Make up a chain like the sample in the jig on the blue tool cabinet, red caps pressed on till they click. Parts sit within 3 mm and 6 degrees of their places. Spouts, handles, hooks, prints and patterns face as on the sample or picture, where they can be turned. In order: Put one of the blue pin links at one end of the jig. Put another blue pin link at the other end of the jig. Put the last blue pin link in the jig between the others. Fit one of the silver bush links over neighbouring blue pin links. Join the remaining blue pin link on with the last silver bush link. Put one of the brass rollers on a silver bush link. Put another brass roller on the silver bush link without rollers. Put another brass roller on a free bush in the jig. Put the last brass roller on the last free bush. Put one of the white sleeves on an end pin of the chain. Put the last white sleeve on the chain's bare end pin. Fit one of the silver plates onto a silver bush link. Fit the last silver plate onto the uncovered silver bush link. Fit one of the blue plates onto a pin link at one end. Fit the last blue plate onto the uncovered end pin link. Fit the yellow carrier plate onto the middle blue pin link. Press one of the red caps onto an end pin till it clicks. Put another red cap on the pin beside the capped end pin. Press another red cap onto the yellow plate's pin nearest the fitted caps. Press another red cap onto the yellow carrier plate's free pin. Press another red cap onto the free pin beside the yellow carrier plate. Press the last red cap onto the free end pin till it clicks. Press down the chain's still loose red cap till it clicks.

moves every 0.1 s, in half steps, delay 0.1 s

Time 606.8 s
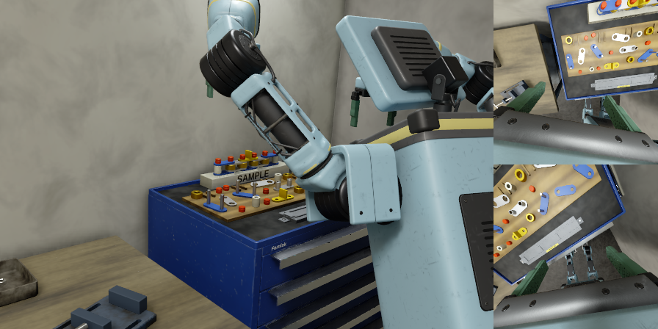C515 R592559586500600500594500535110e667525585 L495539552500600501594500535110e495515481

hold
R500494500e497504505 L500494500
R500482498e493508514 L501482498e505480495
R501466498502500500500e489502515 L501466496502500500500e510462491
R501452498502500501500e488492511 L501452496502500501500e512450491
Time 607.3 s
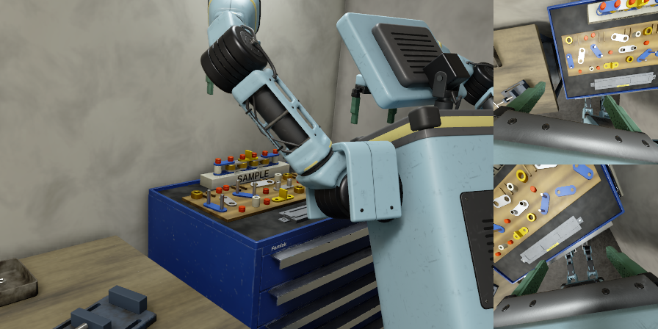C515 R592556586500600500594500535110e666526587 L495536552500600501594500535110e496513481

R501442498e485482506 L501442496e515444494
R501444498502500500500e487474499 L501444498e513444495
R501450498502500500500e490470494 L501450498502500500500e511446493
R500454498e494468491 L501454498e510450491
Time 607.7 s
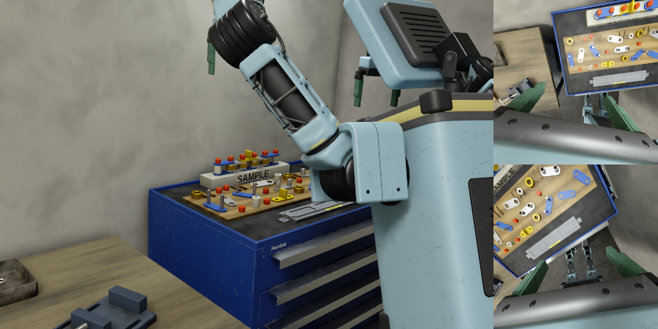C515 R593544585499600502594500535110e664522588 L495523551499600502594500535110e499501479

R500458498e496470491 L501458498e511452493
R500462498e497470488 L500460498e511452495
R500458500e496470484 L500458500e514452497
R500462502e496472482 L500462500e514454499
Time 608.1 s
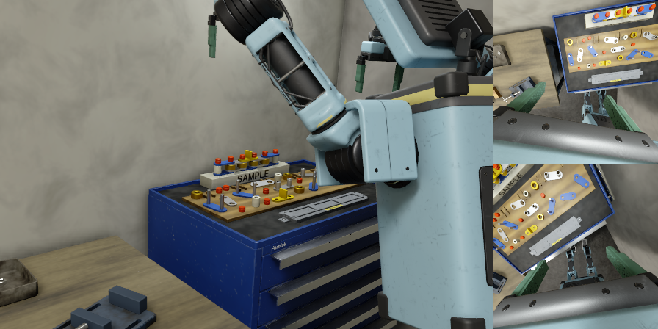C515 R593533584499600502594500535110e662513584 L496512550499600503594499535110e502487478

R500468502e497472478 L499468502e515458501
R499474502e500470473 L497476507498500500500e515462505
R497488507498500499500e500474471 L496488511e515472511
R496506511496500499500 L497506513496500499500
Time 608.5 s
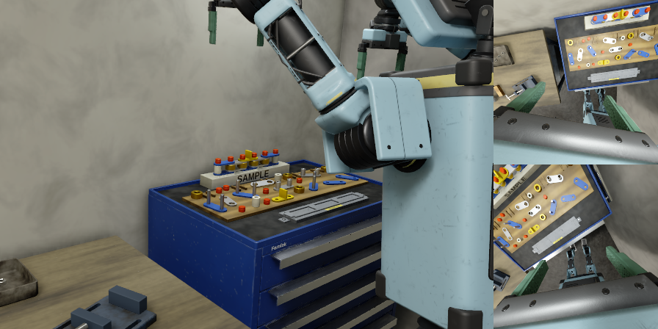C515 R593527585499600502594500535110e662508580 L495507551499600502594500535110e505481478

R496512509 L496512509
hold
hold
hold
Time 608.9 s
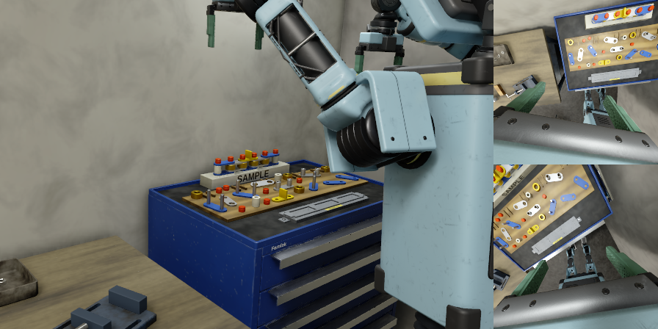C515 R592529587500600500594500535110e661508579 L495508553500600500594500535110e506480481

hold
B500501505
B499503513
B499505522
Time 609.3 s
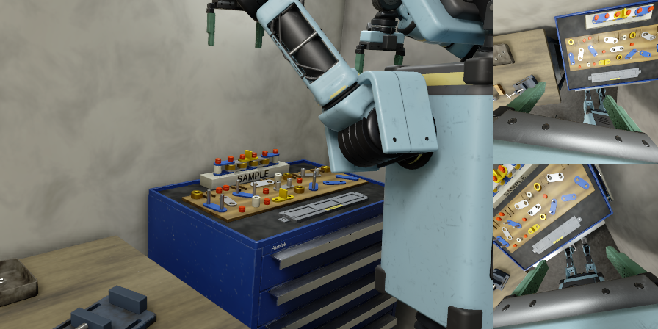C515 R591529586500600500593500536110e661508579 L494508551500600500593500536110e506480480

B498506531
B497508539
B496510547
B496511555
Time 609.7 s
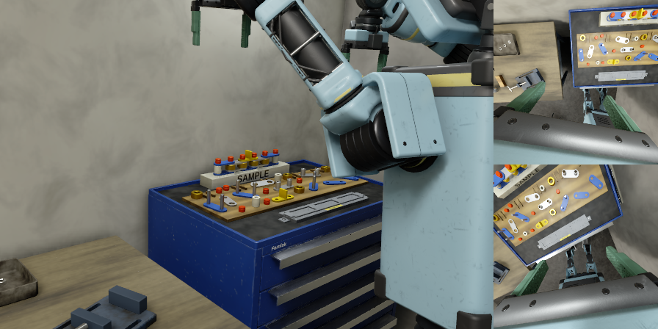C515 R578529580500600500589500545110e650507580 L485508536500600500589500545110e504480468

B496512562
B496514567
B495515572
B494515575
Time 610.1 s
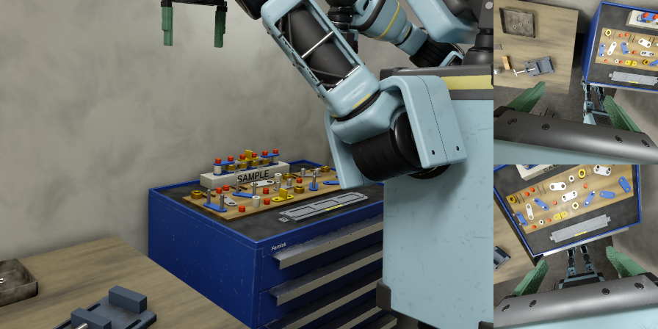C515 R552529565500600500577500563110e620507580 L471508501500600500577500564110e505480436

B494516579
B494516581
B494516582
B494516581
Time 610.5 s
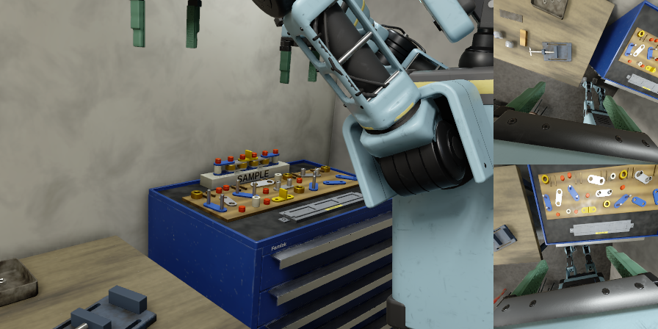C515 R531528544500600500562500578110e598507575 L465508465500600501562500578110e511480413

B494517581
R502500500 B494516579
B494515575
B495514570
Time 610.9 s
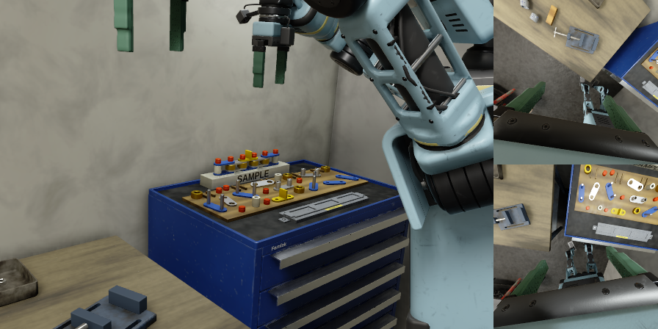C515 R511529512500600500539500592110e564507558 L469508418499600501539500592110e529480377

B496513565
L501500504 B496512560
B496511553
B497510546
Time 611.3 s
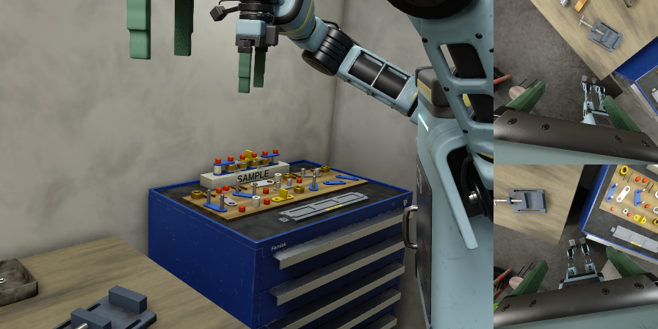C515 R504529491500600500524500597110e550507547 L477508392499600500523500597110e541480363

B497508538
B498506529
B499504520
B500502511
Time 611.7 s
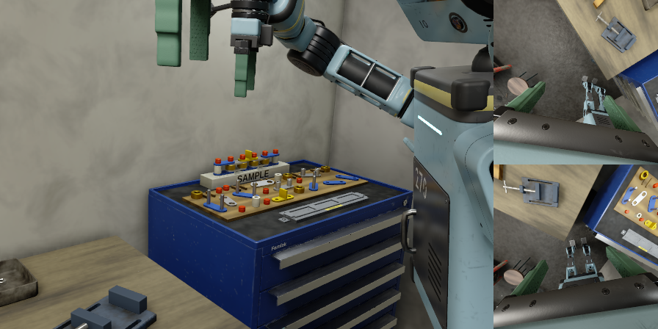C515 R501529476500600500512500599110e539507534 L486508374499600500512500599110e555480351

hold
hold
hold
hold
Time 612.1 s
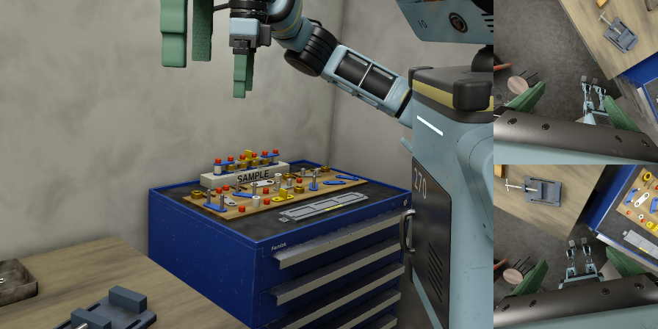C515 R500529476500600500512500599110e538507534 L486508374499600500511500599110e555480350

hold
hold
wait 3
R498500500500500502500
R492500500499500504500
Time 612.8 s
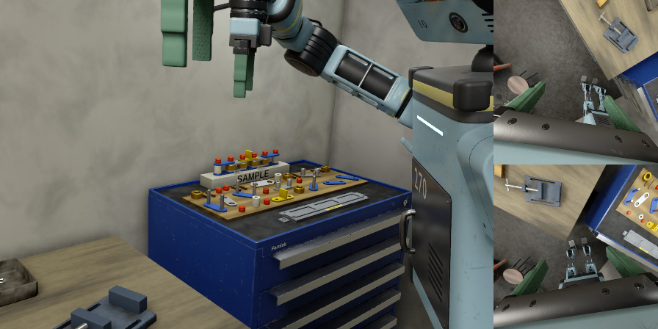C515 R500529476500600500512500599110e538507534 L486508373499600500511500599110e555480350

R484500502498498509500
R478500503499498513500
R472500504500496516500e507494511
R464498506499494523500e509490514
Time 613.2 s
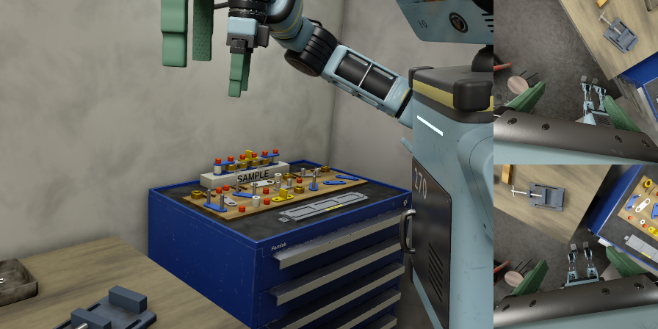C515 R497529476494600499511502599110e538508535 L486508373499600500511500599110e555480350

R457496510500494527500e510492518
R451494511500492529500e508494519
R445490513501490533500e509494521
R442482516503488538500e511492522
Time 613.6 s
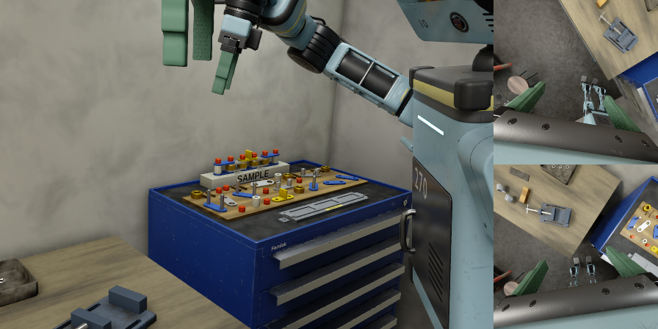C515 R488528478476597498505503600110e540506538 L486508373499600500511500599110e555480350

R439474518506486542500e516490525
R435470521508482545500e514492525
R436464523513478548500e515492527
R436454523518476549500e519490528
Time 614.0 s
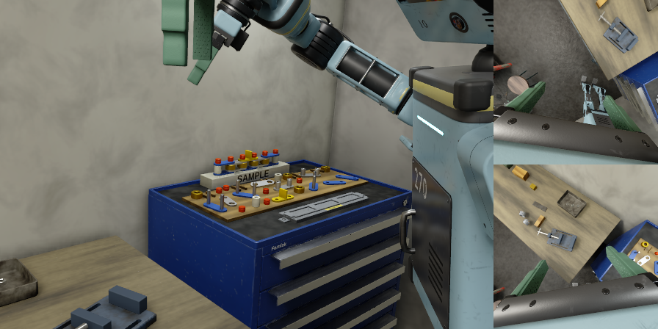C515 R473522482444583498492497600110e544504545 L486508373499600500511500599110e555480350

R438444525522474552500e521490530
R447438520527472555500e522492532
R455434519532470556500e522494534
R462428515538468557500e525494535
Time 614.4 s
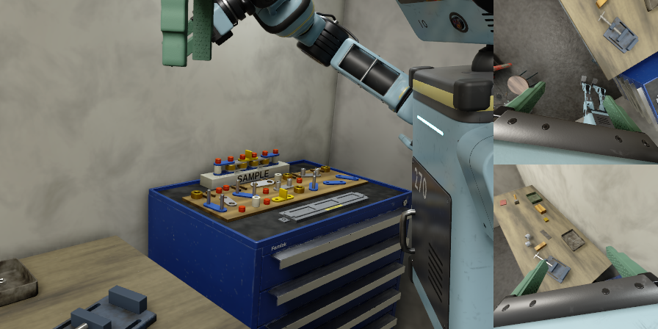C515 R462512486420559496479477595110e547502549 L486508373499600500511500599110e555480350

R476424510544466557500e529494538
R490430500550464558500e529496536
R504432493555462559500e531496538
R516444488558462556500e531500538
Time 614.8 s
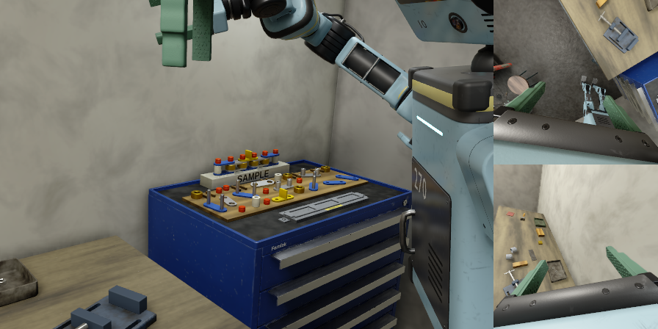C515 R456496488404523486475437574110e553501557 L486508373499600500511500599110e555480350

R522456489556464555500e530508540
R526464496550466554500e528516543
R525484509541470546500e525528546
R526496516536472541500e523538546
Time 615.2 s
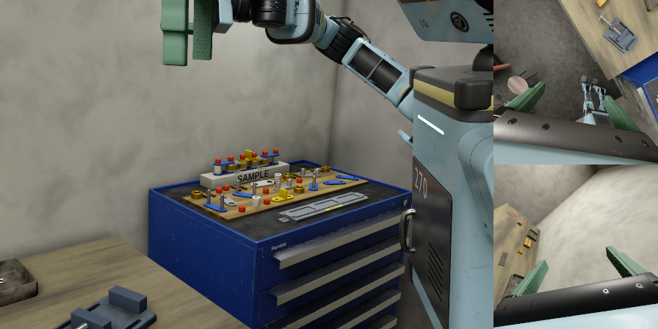C515 R461486487409491460496405532110e561504568 L486508373499600500511500599110e555480350

R532506523536472539500e527542547
R536522531539472534500e532544548
R536536541540474530500e536548549
R539546553539478526500
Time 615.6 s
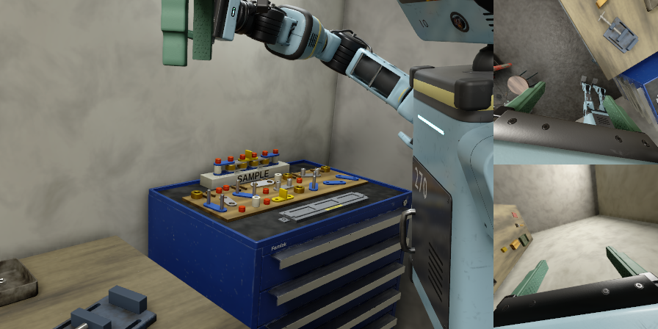C515 R467487491421482441516402509110e566510576 L486508373499600500511500599110e555480350

R541558560539480520500
R542572564542482515500e549548542
R541586571545484510500e550550538
R539602577550488505500e555544534
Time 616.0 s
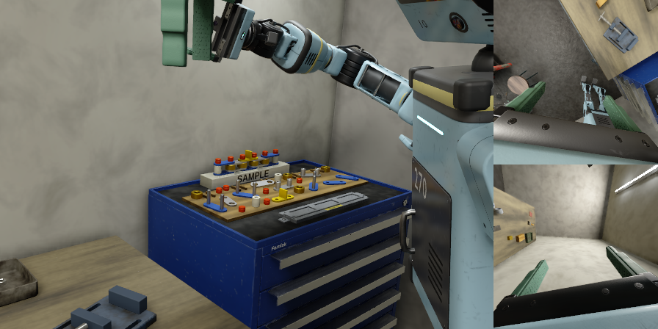C515 R476500504434491425532407483110e576520586 L486508373499600500511500599110e555480350

R542606583552490502500e558538530
R544622590552492494500e557538526
R547622598551494490500e556536522
R551622605552498486500e562528518
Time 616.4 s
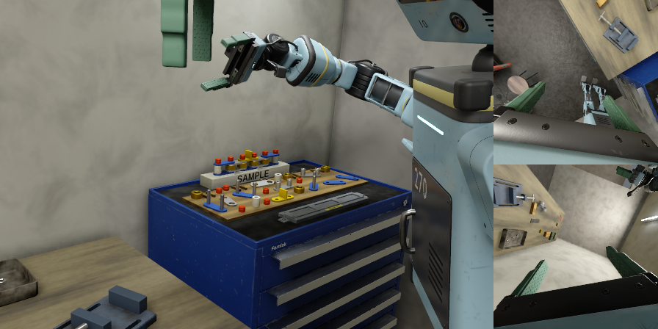C515 R485523522440520422535420452110e588530593 L486508373499600500511500599110e555480350

R556620608551500480500e561524515
R561612611548500477500e554522510
R566612616545502473500
R572602617543504472500
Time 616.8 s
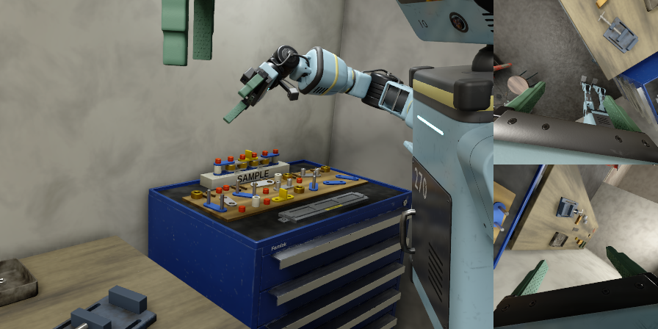C515 R497549546446554436527439426110e602536596 L486508373499600500511500599110e555480350

R580590613542506470500
R583580610538508471500
R586570605536508469500
R589560598532510468500
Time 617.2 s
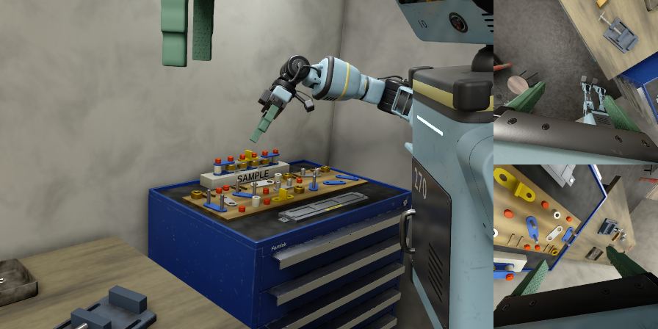C515 R517571574460583462510463408110e616540597 L486508373499600500511500599110e555480350

R586548589528510469500
R585540581526510471500
R578530572522510472500
R574522563519508475500
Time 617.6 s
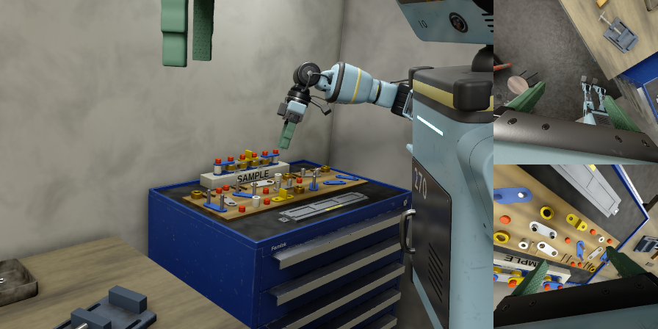C515 R536581594478596483497482402110e625541596 L486508373499600500511500599110e555480350

R568518552517508477500
R559514544516508480500
R549508536512506483500
R541506527509506486500
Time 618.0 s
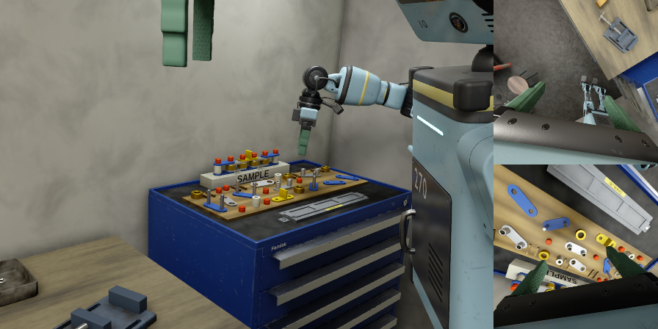C515 R549585604492600495490494401110e629541595 L486508373499600500511500599110e555480350

R531504519506504490500
R519502512503502495500
R510500506501502498500
hold
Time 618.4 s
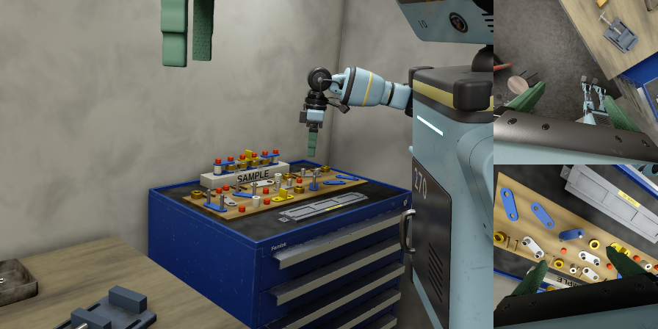C515 R556585608499600500486500401110e632541595 L486508373499600500511500599110e555480350

hold
R498500499
hold
hold
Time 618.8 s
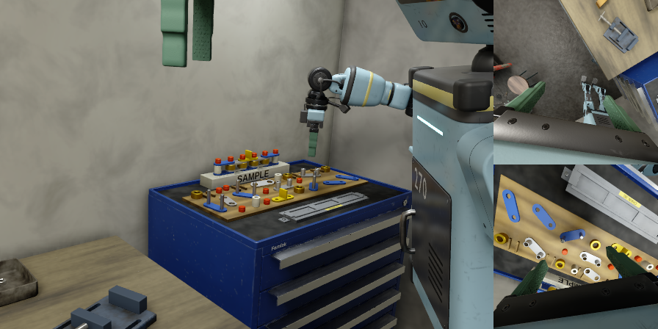C515 R556585609500600500486500401110e632541595 L486508373499600500511500599110e555480350

R515512503500502498464
R526528504500504498500
R522548505
R511560502
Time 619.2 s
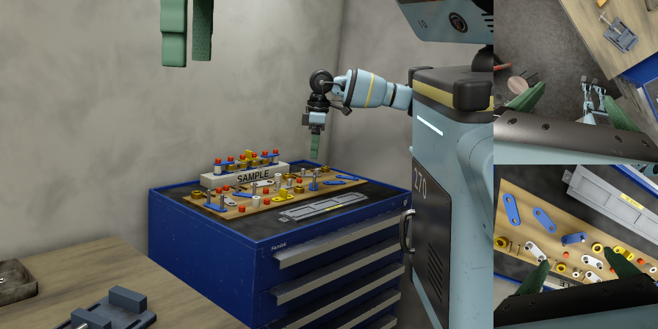C515 R559588609501600500484500401095e634541594 L486508373499600500511500599110e555480350

R502552500
R500534500
R500516500
hold
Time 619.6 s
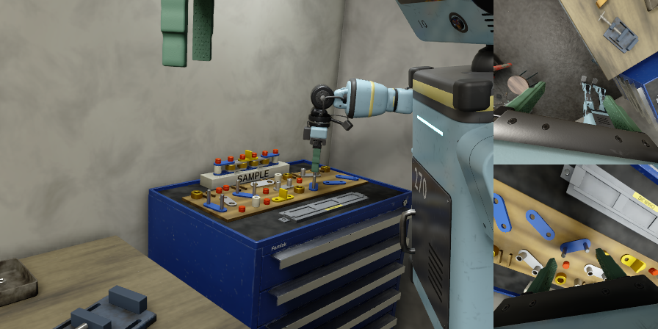C515 R560599609501600500484500401074e636541594 L486508373499600500511500599110e555480350

hold
hold
R500514502502502500500
R500528502
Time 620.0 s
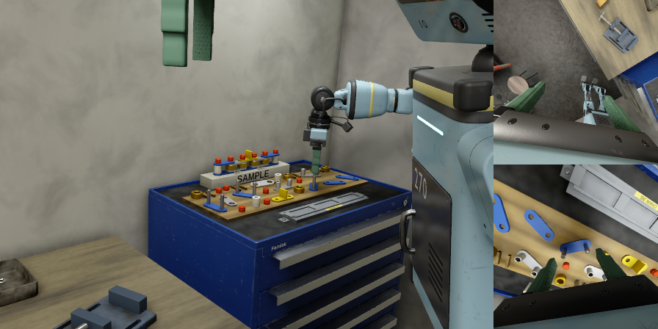C515 R560599609501600500484500401074e636541594 L486508373499600500511500599110e555480350

R500534500
R500532500
R500522500
R500512500500500500460
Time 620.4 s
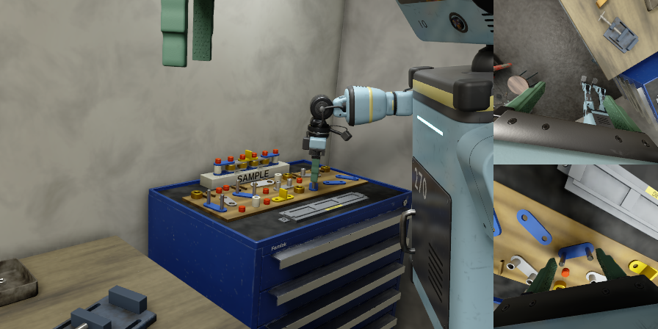C515 R561607610501600501483501401074e635541594 L486508373499600500511500599110e555480350

R500504500500500500460
R500500500500500500460
R500500500500498500460
R500496500500498500490
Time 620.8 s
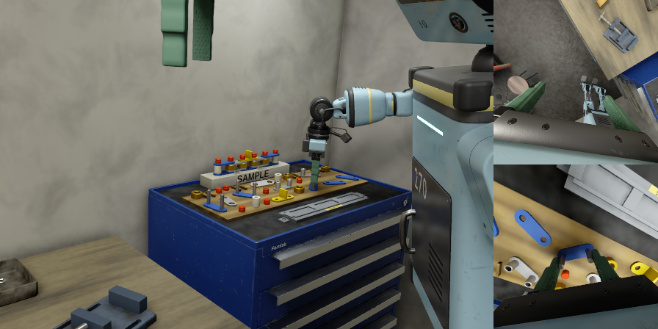C515 R561607610501600501483501401059e635541594 L486508373499600500511500599110e555480350

R500478500500500500490
R503460497500504500490
R516460482500516498500e519506494
R535470463497530497500
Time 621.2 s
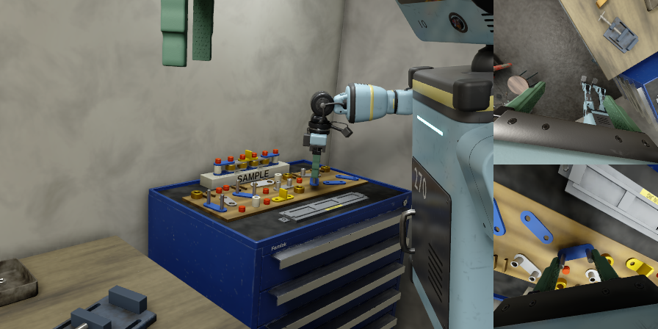C515 R561602609501600501481501402059e636541594 L486508374499600500511500599110e555480350

R560484439495550495500
R578494420492568494500
R578508418492570492500e571502469
R568518429492560494500e560506468
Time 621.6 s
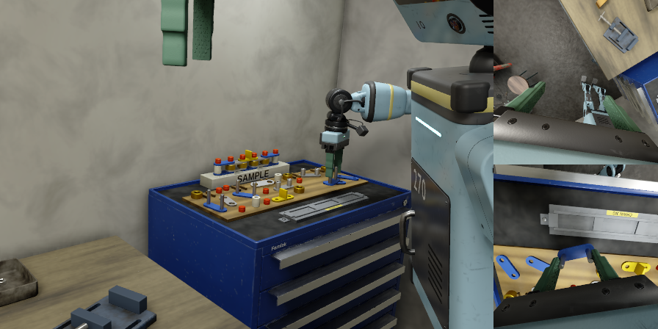C515 R577600593505600496439499421059e651541587 L486508373499600500511500599110e555480350

R541526456495538497500
R520532479495520497500
R504518493
hold
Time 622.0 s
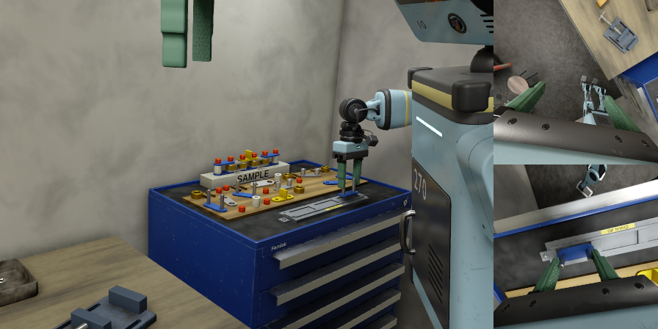C515 R582605587505600492425499434059e656541584 L486508373499600500511500599110e555480350

hold
hold
hold
R500502502
R503506503
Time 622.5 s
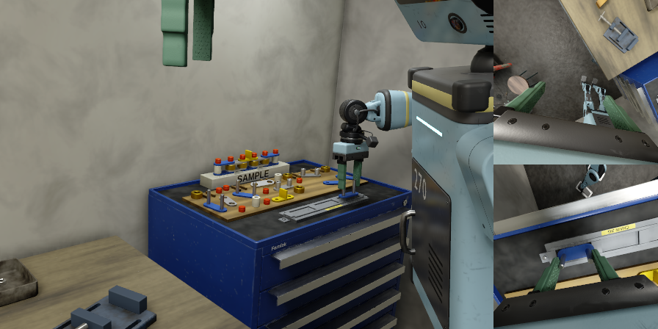C515 R582605587505600492425499434059e656541584 L486508373499600500511500599110e555480350

R502508501
R500508502
R499504504
R499504506
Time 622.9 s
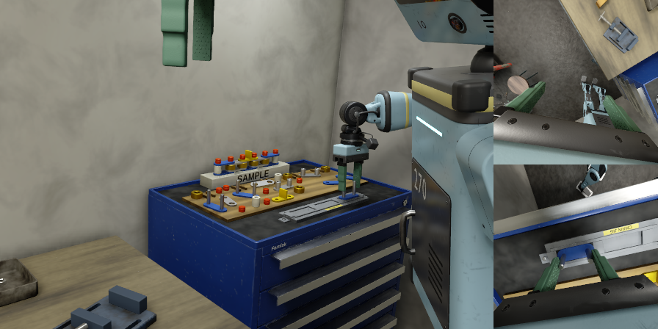C515 R583606587505600492425499434059e656541584 L486508373499600500511500599110e555480350

R501504504505500503500
R502502500509500504500
R501504498512500506500
R501504496509500504500
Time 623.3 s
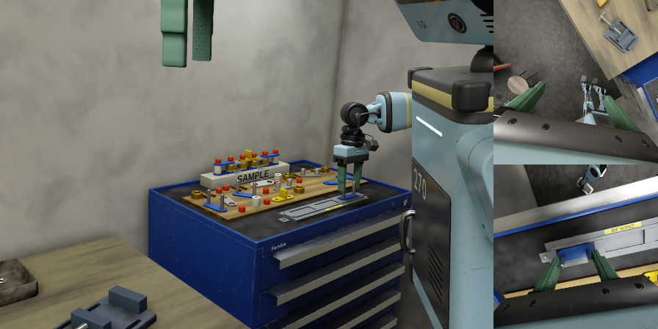C515 R583607588504600495425500434059e657541584 L486508373499600500511500599110e555480350

R501504498505502503500
hold
R500502500500500500500
hold
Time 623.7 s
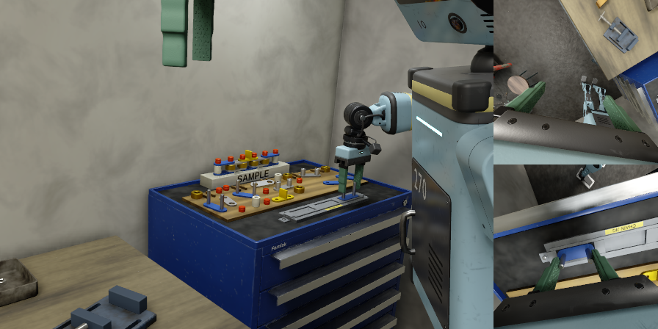C515 R583607587501600501425501434059e659541583 L486508373499600500511500599110e555480350

R500500500
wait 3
R500500500500500500513
hold
hold
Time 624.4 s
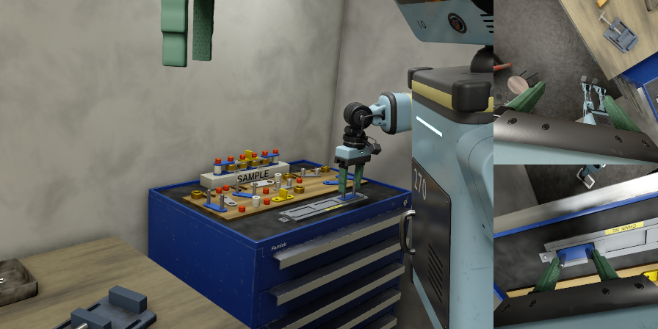C515 R583607587501600501425501434063e659541583 L486508373499600500511500599110e555480350

hold
hold
R500486500
R500468498
R493456496500496500500
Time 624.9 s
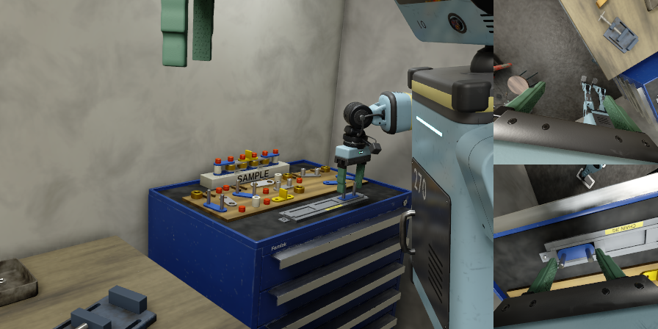C515 R583605587501600501425501434072e659540582 L486508373499600500511500599110e555480350

R480452492500490500503
R448468481500478500500e448504531
R415488470500462500500e415508549
R391498464500450500500e383504554
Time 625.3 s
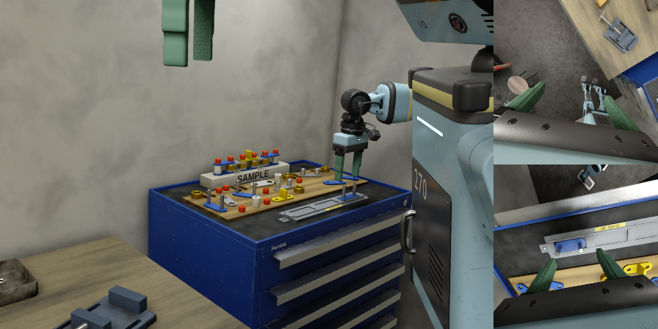C515 R575597584501600501433501425075e649541588 L486508373499600500511500599110e555480350

R382498460500442500500e372500548
R381500458500438500500e365504538
R381498458500436500500
R381500458500436500500
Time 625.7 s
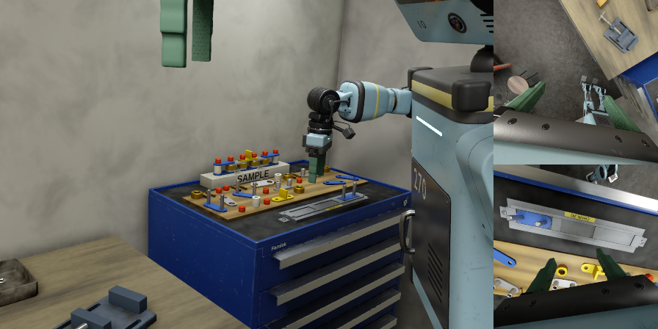C515 R553597576501600501466501406075e627541596 L486508374499600500511500599110e555480350

R381500458500438502500
R381498458500438502500
R381498458500436500500
R381498458500436500500
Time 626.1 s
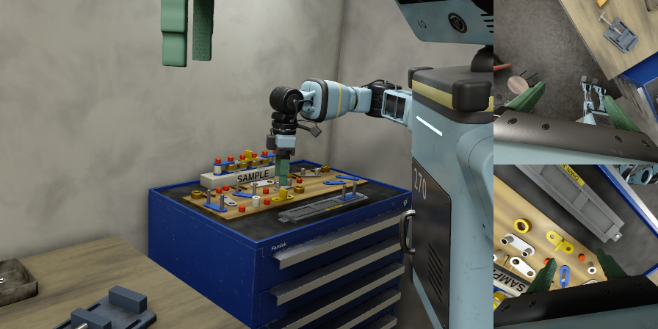C515 R527597567501600501513501401075e598541596 L486508373499600500511500599110e555480350

R381500458500438502500
R382500460500442502500e390496452
R387500463500446502500
R411504471500460502500
